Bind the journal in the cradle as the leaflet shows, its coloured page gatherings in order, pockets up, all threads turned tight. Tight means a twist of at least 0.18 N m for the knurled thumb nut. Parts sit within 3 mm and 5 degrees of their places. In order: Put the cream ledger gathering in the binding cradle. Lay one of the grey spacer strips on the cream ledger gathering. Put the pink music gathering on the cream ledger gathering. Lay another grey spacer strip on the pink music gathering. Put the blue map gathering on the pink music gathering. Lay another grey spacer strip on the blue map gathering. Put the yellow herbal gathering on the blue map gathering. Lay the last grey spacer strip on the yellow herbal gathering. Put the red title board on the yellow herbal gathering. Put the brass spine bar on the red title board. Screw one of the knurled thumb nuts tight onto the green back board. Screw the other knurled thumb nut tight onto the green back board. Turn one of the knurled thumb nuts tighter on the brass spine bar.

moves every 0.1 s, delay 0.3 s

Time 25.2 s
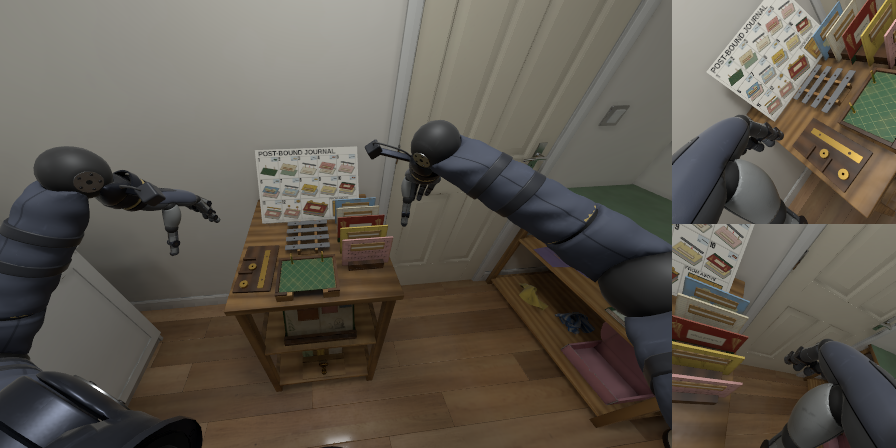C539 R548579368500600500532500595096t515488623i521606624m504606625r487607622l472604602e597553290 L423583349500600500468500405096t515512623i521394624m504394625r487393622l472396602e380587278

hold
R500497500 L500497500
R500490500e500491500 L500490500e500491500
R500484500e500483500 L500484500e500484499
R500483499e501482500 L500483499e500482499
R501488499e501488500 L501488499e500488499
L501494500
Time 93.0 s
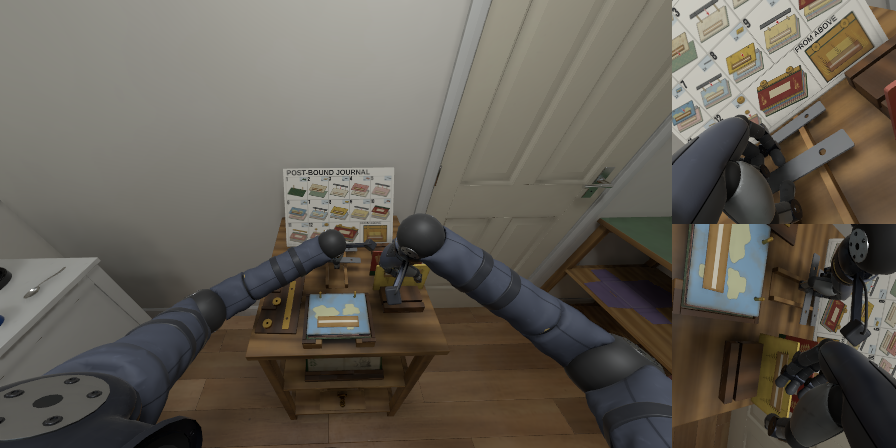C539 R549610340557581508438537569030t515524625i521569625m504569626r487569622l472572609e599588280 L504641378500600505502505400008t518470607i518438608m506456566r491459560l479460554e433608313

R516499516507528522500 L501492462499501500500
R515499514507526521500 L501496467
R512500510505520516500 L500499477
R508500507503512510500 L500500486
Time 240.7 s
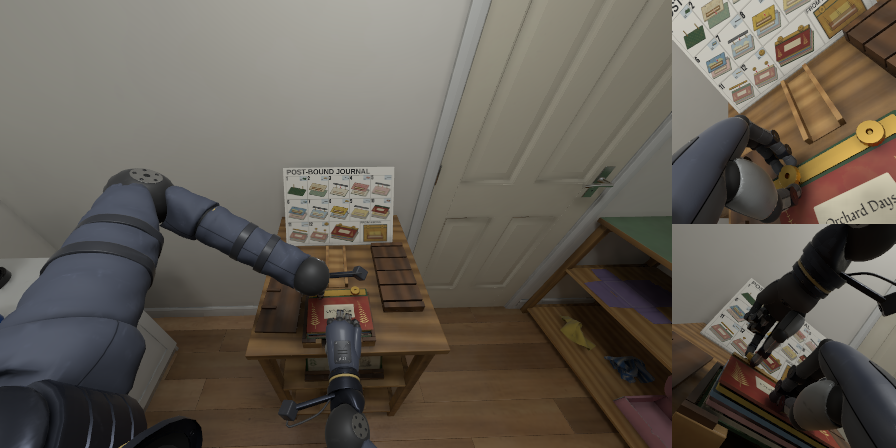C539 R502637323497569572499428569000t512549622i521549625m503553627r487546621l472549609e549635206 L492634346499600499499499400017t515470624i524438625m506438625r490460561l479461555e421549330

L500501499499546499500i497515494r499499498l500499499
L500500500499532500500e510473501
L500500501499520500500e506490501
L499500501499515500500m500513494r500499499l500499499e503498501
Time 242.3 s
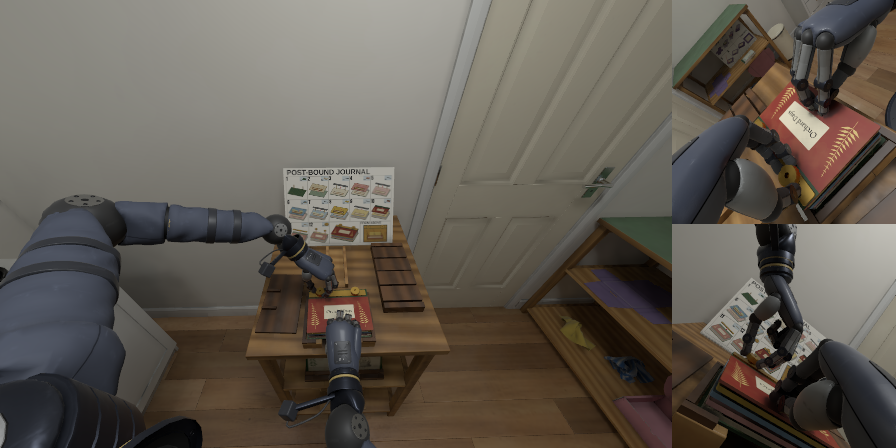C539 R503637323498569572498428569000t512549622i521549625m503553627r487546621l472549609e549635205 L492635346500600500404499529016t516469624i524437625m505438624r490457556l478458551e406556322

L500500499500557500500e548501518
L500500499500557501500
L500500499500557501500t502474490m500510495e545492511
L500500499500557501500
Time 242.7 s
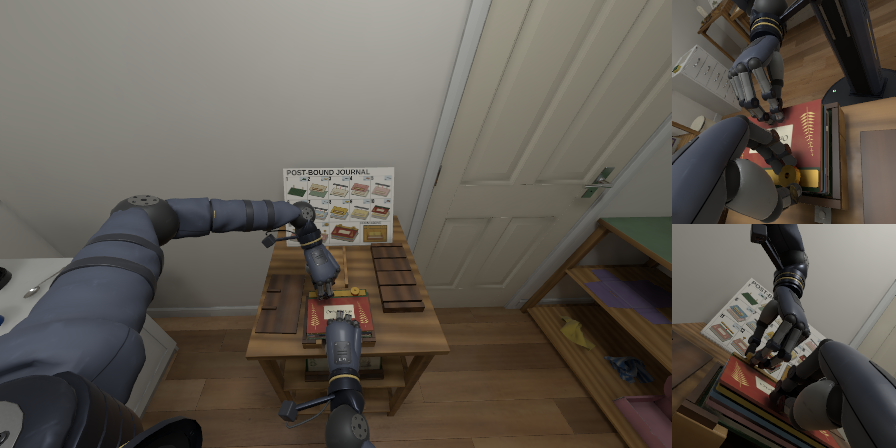C539 R502637323498569572498428569000t512549621i521549625m503553627r487546621l472549609e549635205 L492635346501600501456500590016t516469624i524438625m505438624r490457556l478458551e422560330

L500500500501557501500e533491505
L500499500501554501500
L500499500500535501500t500473490m500509496e514491501
L500500500500513501500
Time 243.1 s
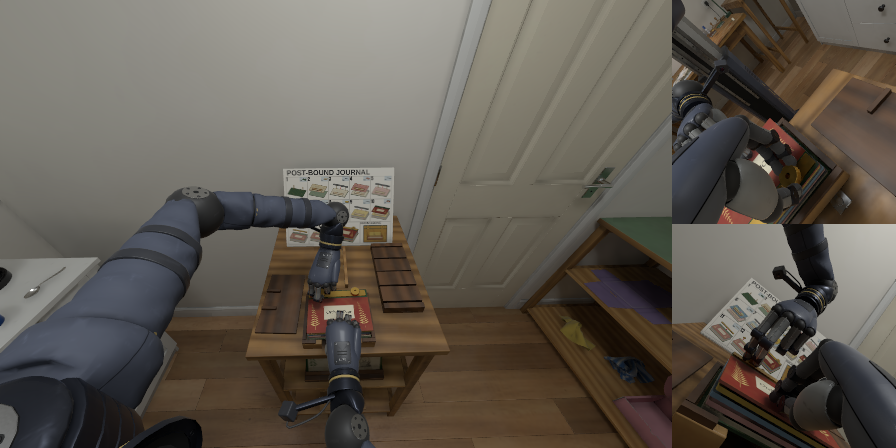C539 R502637323498569572498428569000t512549621i521549625m503553627r487546621l472549609e549635205 L492635346501600500539500592017t517470624i524438625m506439624r490457556l478458551e441559335

hold
hold
L499499500501498500500t500479492i498512496m500508496
L499499500501496500500t500492498i499505499m500503499
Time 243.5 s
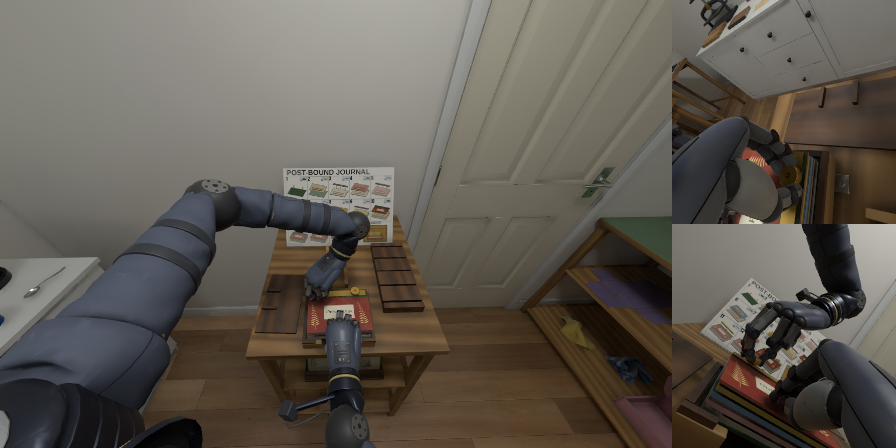C539 R502637323498569572498428569000t512549622i521549625m503553627r487546621l472549609e549635205 L492635346500600499580501560017t516470624i524438625m506439624r490457556l478458551e448556336

L499499500501491500500t500501500i500499500m500499500
L499499501500483500500t500502500i500498500m500498500
L500498501500467500500t501503500i500497500m500497500
L500498501501451500500t501503500i500496500m500496500e478504498
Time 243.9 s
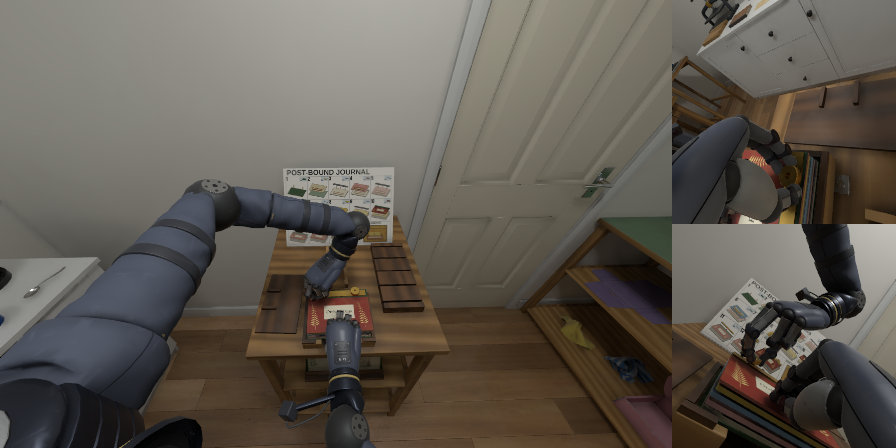C539 R502637323498569572498428569000t512549621i521549625m503553627r487546621l472549609e549635205 L492635346500600499579500562017t516470624i524438625m506438624r490457556l478458551e448556336

L499499501501444500500i500497500
L499499501500443500500t500502500r500501502l500501501e460501492
L499500501500442500500m500499500r500504504l501502505
L499500501500442500500t499500500i500499500m500499501r500501505l500501504e451499485
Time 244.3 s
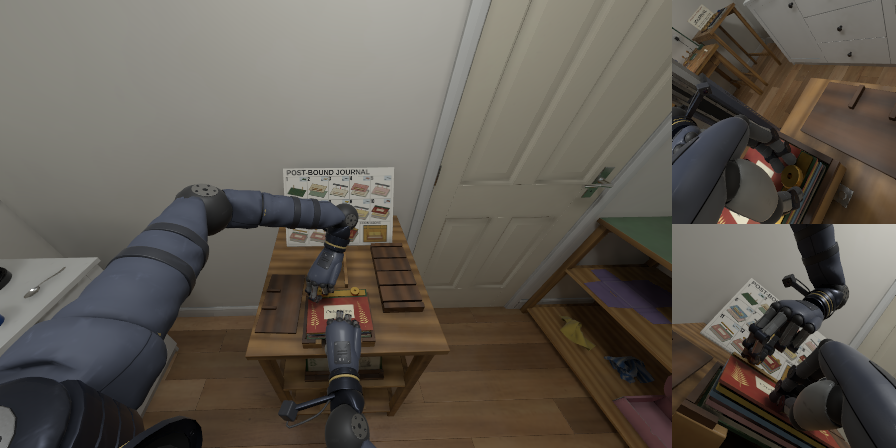C539 R502637323497569572498428569000t512549621i521549625m503553627r487546621l472549609e549635205 L492634346500600500541500591024t516474624i524434625m506435625r490457556l478458551e442558335

L499500500500443499500t499500500m500499501r500501503l501502504
L499500500501443499500r500499505l501501504e451493478
L500500500501445500500m500499500l501501504
L500500500501449500500
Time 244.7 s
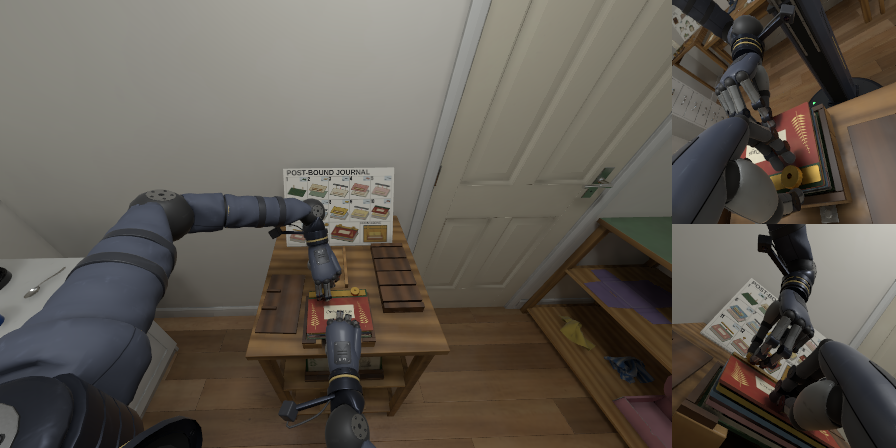C539 R502637323498569572498428569000t512549621i521549625m503553627r487546621l472549609e549635205 L492634346499600500456500590028t516475624i524432625m506433625r490460559l478460554e424558331

L500499500500458499500r500500502l500500502e478486485
L501499500500469499500
L501500500501475500500r500501501
L500501499501476500500r500501501
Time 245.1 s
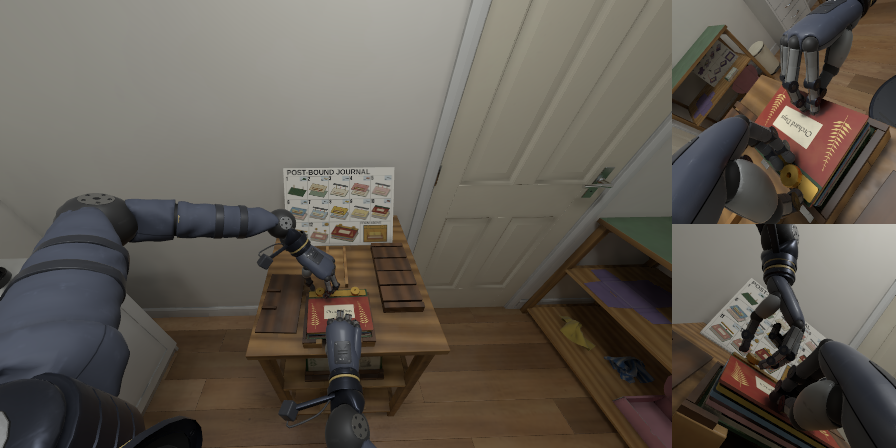C539 R503637323498569572498428569000t512549621i521549625m503553627r487546621l472549609e549635205 L492634346499600500404499529029t515475624i524431625m506431625r490459564l479461559e406555322

L500500499500476500500e495493496
L500500500499476500500e493506495
L500501500499475500500
L500500501500474500500
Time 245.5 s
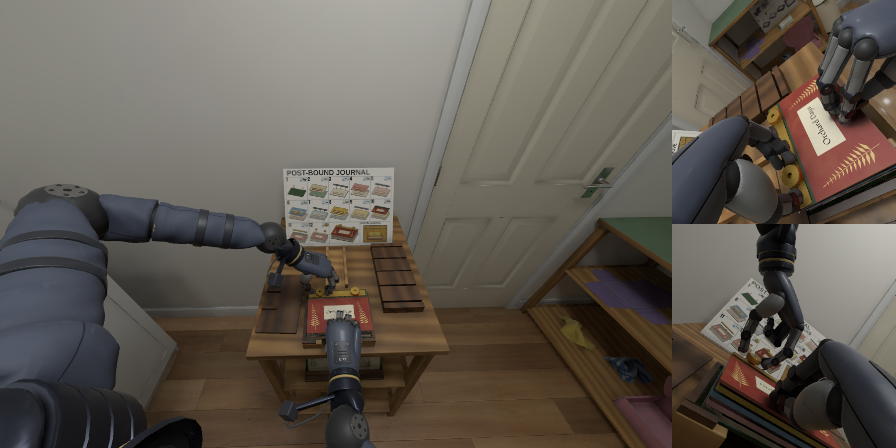C539 R502637323498569572498428569000t512549621i521549625m503553627r487546621l472549609e549635205 L491634346499600501401500486029t515475624i524431625m506431625r490460566l479461560e402548320

L501500501501474500500
L501500501501470500500
L501500502500462500500
L501500502500455500500e519514514
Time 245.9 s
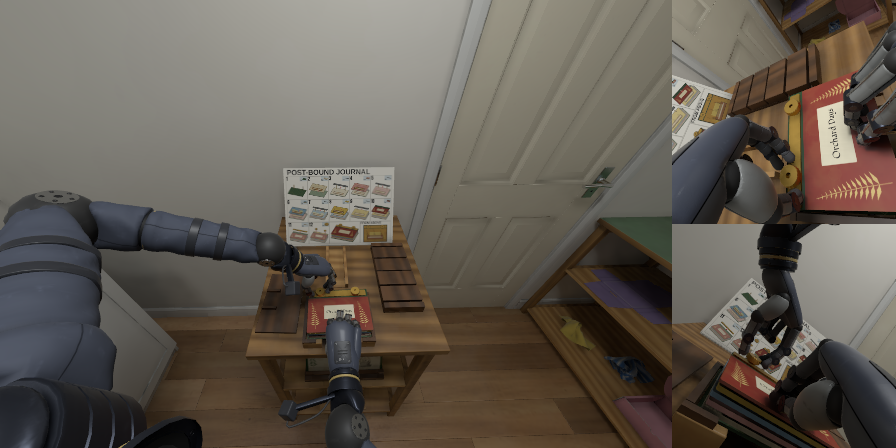C539 R503637323498569572498428569000t512549621i521549625m503553627r487546621l472549609e549635205 L492634346499600500413499451029t515475624i524431625m506431625r490460566l479461560e400552318

L501500501500450500500
L501500501500445500500
L501500501500443501500e548518524
L501501500500442501500e552515522
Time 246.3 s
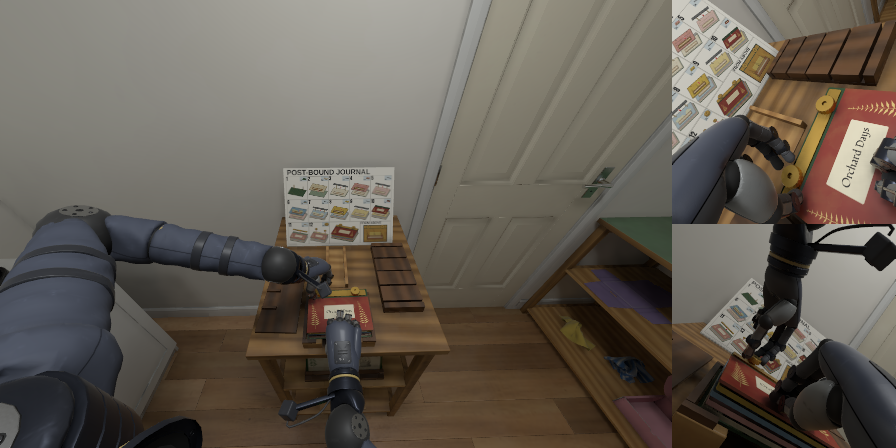C539 R503637323498569572498428569000t512549621i521549625m503553627r487546621l472549609e549635205 L492633346500600500452500412029t515475624i524431625m506431625r490460566l479461560e403559320

L501502500500442501500e551514517
L501502500499443501500e549498515
L501503500499443501500e547479514
L500502501499445501500e543470511
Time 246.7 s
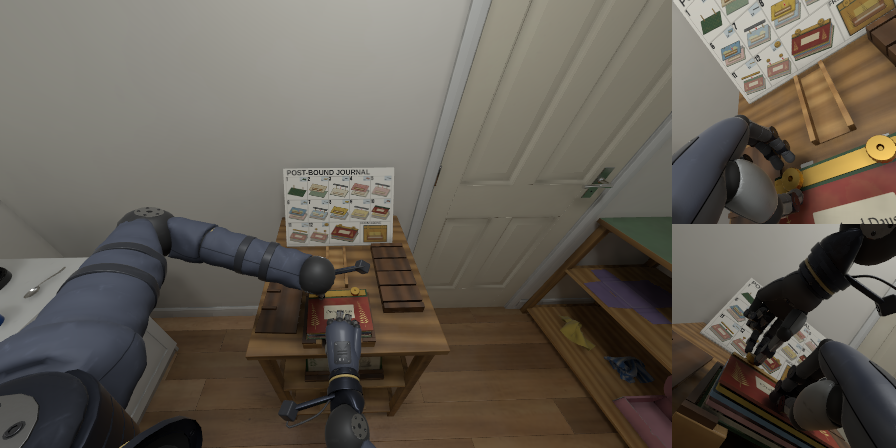C539 R502637323498569572498428569000t512549621i521549625m503553627r487546621l472549609e549635205 L492634346501600500534500406029t515475624i524431625m506431625r490460566l479461560e422566330

L500502501499464501500e525481505
Re501499501 L500502501499486501500
Le504497501
Re501502501
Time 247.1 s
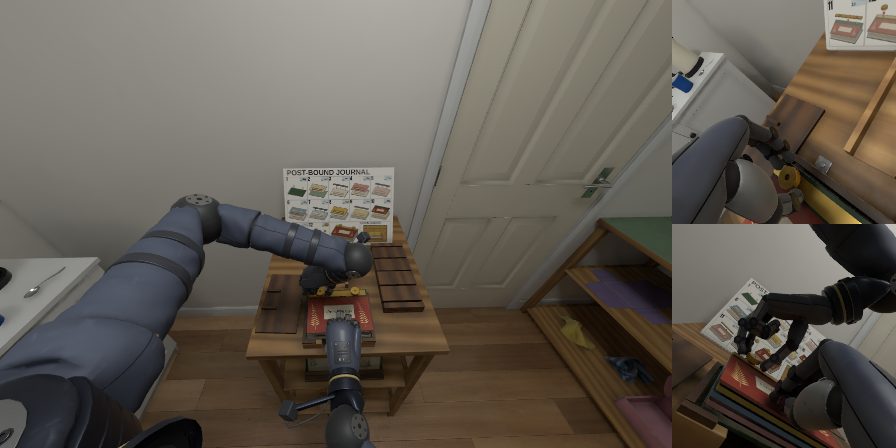C539 R502637323498569572498428569000t512549621i521549625m503553627r487546621l472549609e549635205 L492634346500600500593500464029t515475624i524431625m506431625r490460566l479461560e441561335

Lm501500500
hold
hold
L500501500
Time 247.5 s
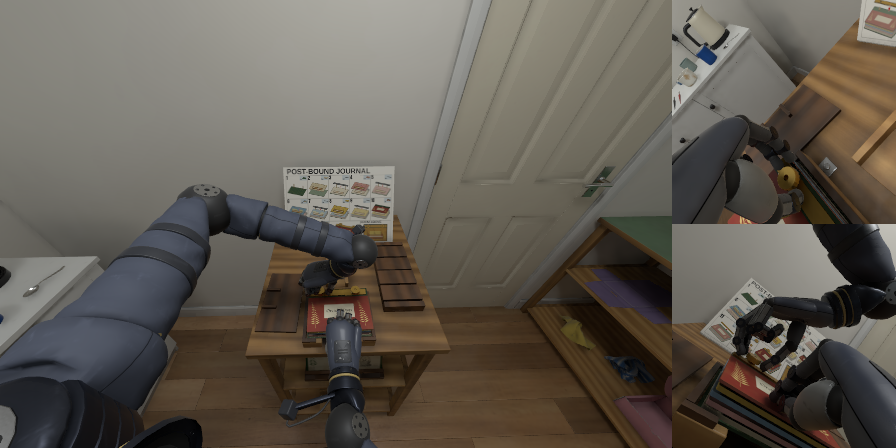C539 R503636323498569572499428569000t512549622i521549625m503553627r487546621l472549609e549636206 L492634346500600500597500476029t515475624i524431625m506431625r490460566l479461560e444558336

Lt500496500i500506500m500505500
L500500499500501500500
L500499499500503500500t500495500i500506500m499505500
L500499500500504500500t499496500i500506500m500505500
L501499500500508500500t499501500i499504500m500505500
